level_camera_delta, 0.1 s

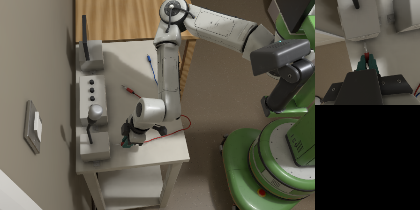R -43 976 468, -32 95 -4, -14 0 99, 12. Base. Camera 1024, 6 84 55, 100 -7 0

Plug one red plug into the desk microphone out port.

R495500501499499499488 B500500500
